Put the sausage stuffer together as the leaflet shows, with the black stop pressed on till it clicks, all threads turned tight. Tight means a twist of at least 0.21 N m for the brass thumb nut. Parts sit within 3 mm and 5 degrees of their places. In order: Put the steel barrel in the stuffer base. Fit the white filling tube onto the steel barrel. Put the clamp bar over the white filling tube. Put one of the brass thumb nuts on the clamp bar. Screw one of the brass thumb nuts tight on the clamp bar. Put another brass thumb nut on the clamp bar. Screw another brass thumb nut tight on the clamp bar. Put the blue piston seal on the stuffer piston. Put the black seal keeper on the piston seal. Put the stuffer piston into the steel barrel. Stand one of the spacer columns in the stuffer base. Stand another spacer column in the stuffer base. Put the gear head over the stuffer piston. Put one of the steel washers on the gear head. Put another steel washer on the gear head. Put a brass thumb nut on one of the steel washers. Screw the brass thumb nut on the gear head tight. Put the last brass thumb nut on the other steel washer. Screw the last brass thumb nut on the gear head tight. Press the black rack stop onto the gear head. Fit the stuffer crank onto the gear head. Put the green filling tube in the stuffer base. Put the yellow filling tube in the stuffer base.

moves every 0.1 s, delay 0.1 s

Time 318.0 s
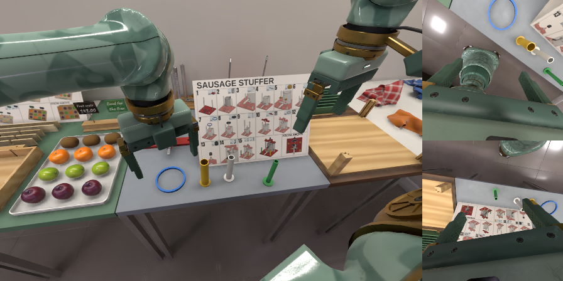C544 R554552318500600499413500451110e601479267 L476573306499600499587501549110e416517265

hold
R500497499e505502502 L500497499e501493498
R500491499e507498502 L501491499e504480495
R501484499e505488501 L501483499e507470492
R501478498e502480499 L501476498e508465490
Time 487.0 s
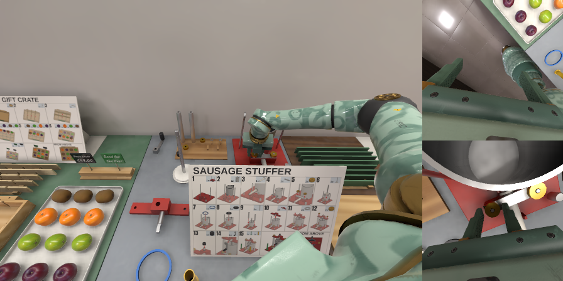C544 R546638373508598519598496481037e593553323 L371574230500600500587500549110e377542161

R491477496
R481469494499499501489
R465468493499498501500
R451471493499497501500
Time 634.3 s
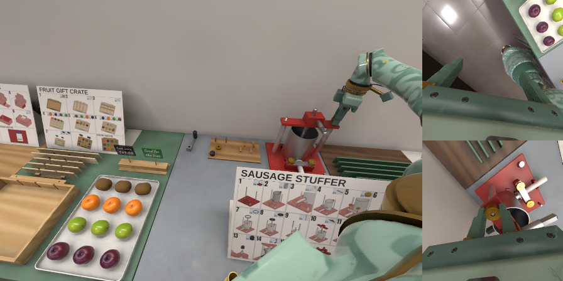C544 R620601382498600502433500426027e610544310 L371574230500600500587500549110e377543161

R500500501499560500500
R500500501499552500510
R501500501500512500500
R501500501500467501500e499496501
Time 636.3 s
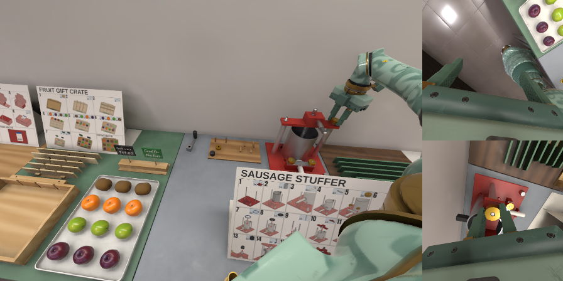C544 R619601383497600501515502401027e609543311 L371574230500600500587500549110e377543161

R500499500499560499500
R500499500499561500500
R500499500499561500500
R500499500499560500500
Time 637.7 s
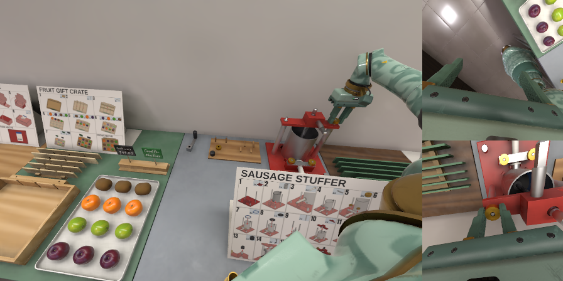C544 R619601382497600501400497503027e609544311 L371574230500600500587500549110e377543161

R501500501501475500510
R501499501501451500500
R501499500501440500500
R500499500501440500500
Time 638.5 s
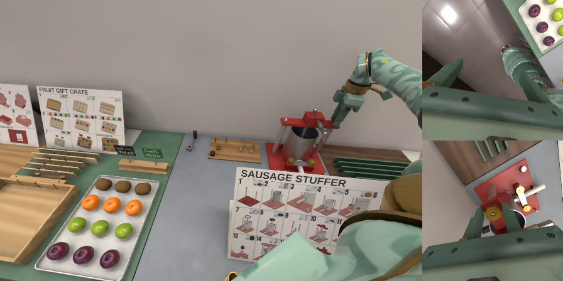C544 R620601383497600501484500401037e609544311 L371574230500600500587500549110e377543161

R500499500501440501500
R500499499501440500500
R500500499501440500500
R501500500501448500485
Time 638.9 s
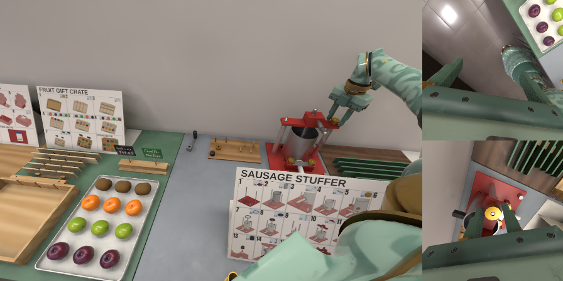C544 R620601382497600501566503425037e609544311 L371574230500600500587500549110e377543161

R501499500500488500500
R501499500500533500500
R500499500500556500500
R500499500499560499493
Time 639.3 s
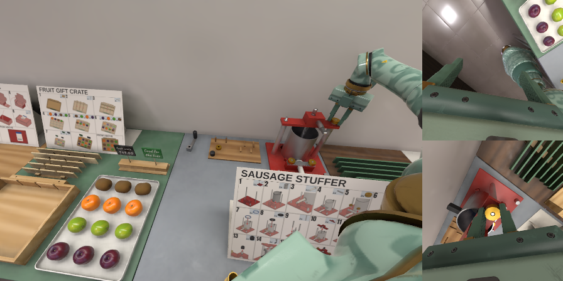C544 R620601383497600501547503412027e609544311 L371574230500600500587500549110e377543161

R500499500499561499504
R500499500499560499500
R500499500499560500500
R500499500499560500500
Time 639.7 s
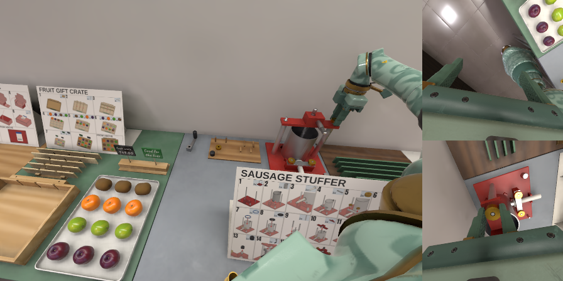C544 R620601383497600502461500408027e609544311 L371574230500600500587500549110e377543161

R500499500499560500500
R500499500499560500500
R500499501499561500500
R501499501499555500510
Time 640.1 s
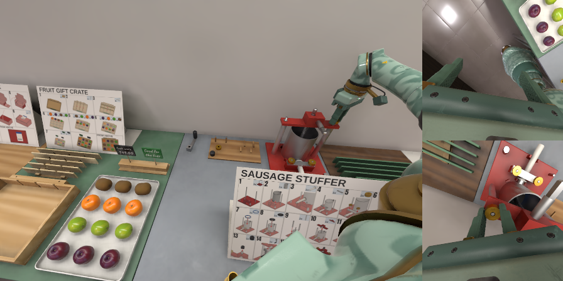C544 R620601382497600501404498471027e609545311 L371574230500600500587500549110e377543161

R501499501499527500500
R500500501500498500500
R499500500500483500500
R500499499500480500500
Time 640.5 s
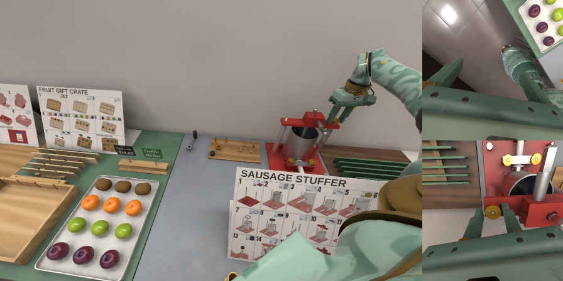C544 R620601383497600501401498484037e609545311 L371574230500600500587500549110e377543161

R500499499500480500500
R500500500500477500500
R501500500501464500500
R500500500501449501500
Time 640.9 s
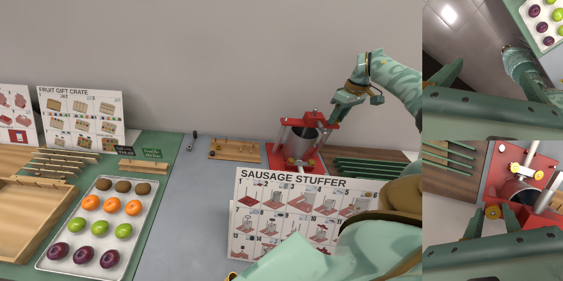C544 R620601383498600501414499448037e609545311 L371574230500600500587500549110e377543161

R500499499501441501500
R500499500501440501500
R501499500501440500500
R500500500501440500500
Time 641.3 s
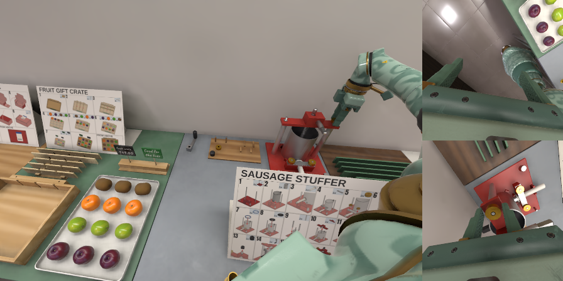C544 R620601383497600501484501401037e609544311 L371574230500600500587500549110e377543161

R500500499501439500500
R500499499501439500500
R500499500500440500500
R500500500500448500485
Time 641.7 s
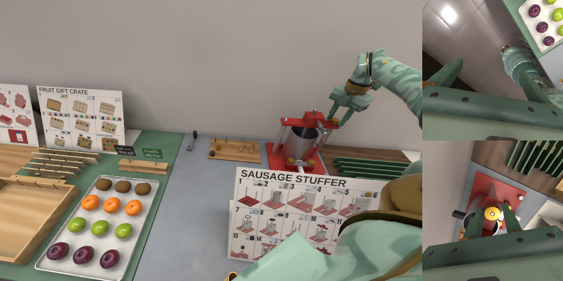C544 R620600383498600501566502425037e609544311 L371574230500600500587500549110e377543161

R500500500500488500500
R501499500500533500500e501495500
R501499500500556500500
R500499500499560500500
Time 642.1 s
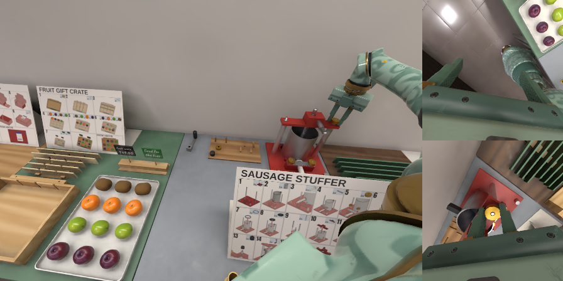C544 R620601383497600501537502407027e609543311 L371574230500600500587500549110e377543161

R500499500499561499493
R500499500499561499504
R500499500499560499500
R500499500499560499500
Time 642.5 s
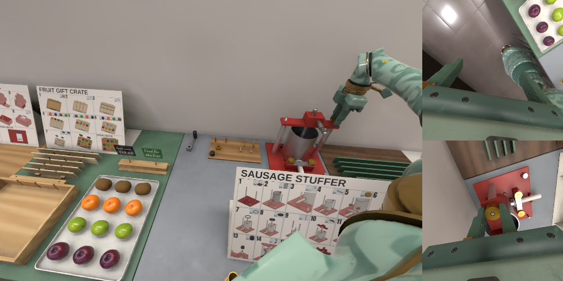C544 R620601383497600501461500408027e609543311 L371574230500600500587500549110e377543161

R500499500499560500500
R500499500499560500500
R501499501499560500500
R501499501499557500500
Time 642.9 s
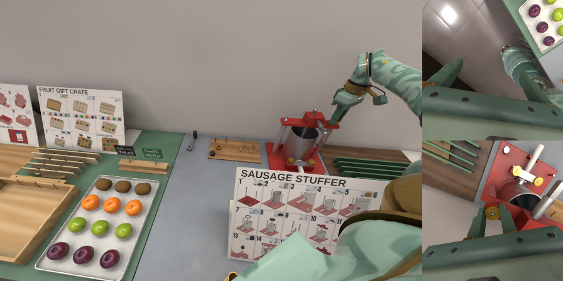C544 R620601382497600501404498471027e609544311 L371574230500600500587500549110e377543161

R501499501500536500500
R501499501500514500500
hold
hold
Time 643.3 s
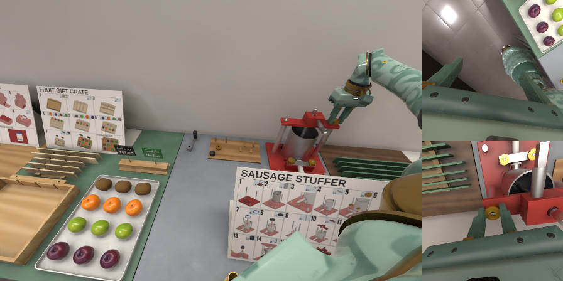C544 R620601382497600501400497503027e609544311 L371574230500600500587500549110e377543161

R500500500
hold
hold
hold
R501500501501476500510
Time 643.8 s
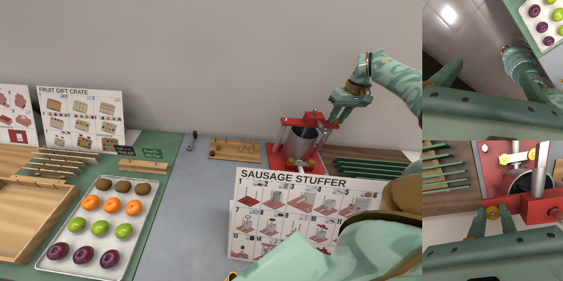C544 R619601382497600501400497503027e609544311 L371574230500600500587500549110e377543161

R501499501501451500500
R500499500501440500500
R500499500501440500500
R500499500501440501500
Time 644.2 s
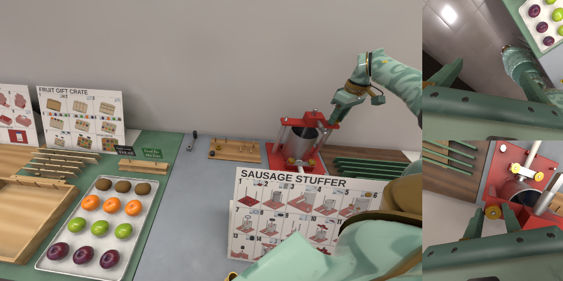C544 R620601382498600501420499440037e609544310 L371574230500600500587500549110e377543161

R500500500500439501500
R500500500500440500500
R500500500501440500500
R500499499501440501500
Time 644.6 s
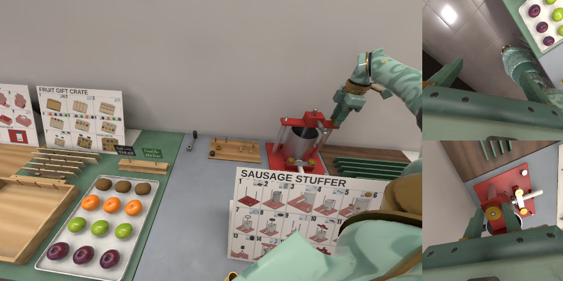C544 R620601383497600501495501400037e609544311 L371574230500600500587500549110e377543161

R501499499501440501500
R501499500501440500500
R500500500501448500485
R500500500500489500500
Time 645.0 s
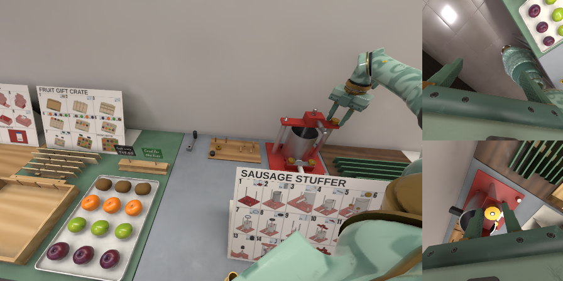C544 R620601383498600501573502432036e609544311 L371574230500600500587500549110e377543161

R500500500500533500500
R500500500500556500500
R500500499499560500493
R500500500499560499504
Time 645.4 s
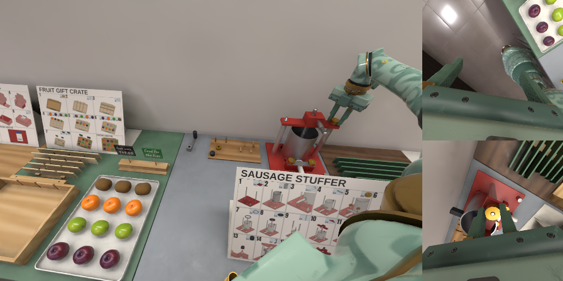C544 R620601383497600502537502407027e609544311 L371574230500600500587500549110e377543161

R500500500499561499500
R500500500499560500500
R500500500499560500500
R500500500499560500500
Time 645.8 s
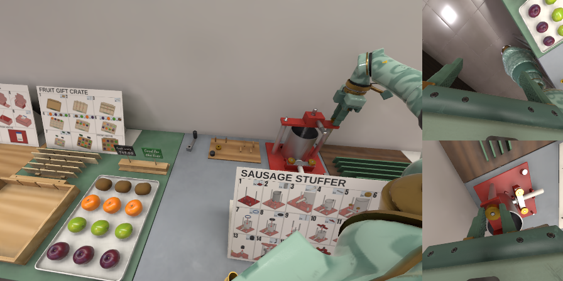C543 R620601383497600502452500412027e609544311 L371574230500600500587500549110e377543161

R500500501499561500500
R500499501499560500500
R500499501499552500510
R501499501499512500500
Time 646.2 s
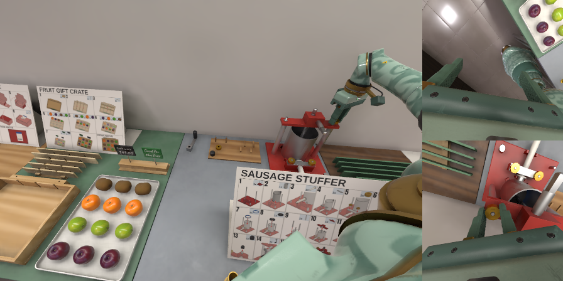C544 R620601382497600501402498480027e609545311 L371574230500600500587500549110e377543161

R500500501500468500500
R500500500501445501500
R500499499501439501500
R501499499501439500500
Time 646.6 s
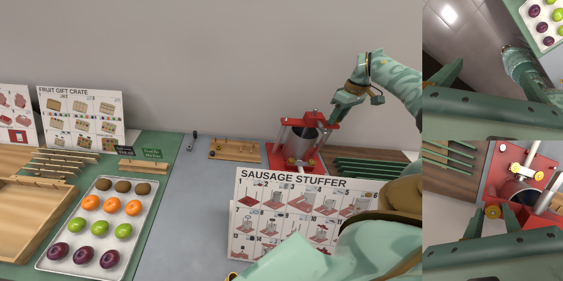C544 R620601383497600501420498440037e609545311 L371574230500600500587500549110e377543161

R500500500501440500500
R500500500501439500500
R500500500500439501500
R500499500500440501500
